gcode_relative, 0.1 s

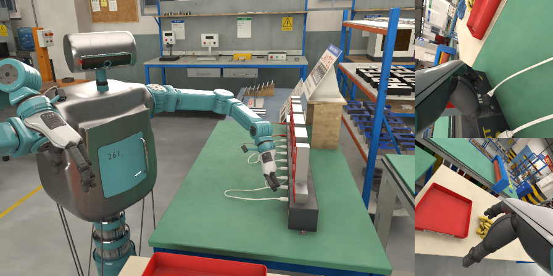R 416 -355 371, 0 0 -100, 100 0 0, 96, tips 15 -12 123, 21 106 124, 4 106 125. L 572 319 74, 32 18 -93, -48 88 0, 12, tips 18 -28 106, 17 -67 108, 7 -43 73. Base. Camera 1009 -686 675, -56 76 -35, 81 58 -3

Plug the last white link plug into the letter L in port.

T2 G91 G1 X-15.5 Y1.2 Z9.9 A0.2 B-0.2 C2.8 S30.7
T2 M100 (thumb) -1.2 4.1 3.0
T2 M100 (index) -1.1 -3.9 3.1
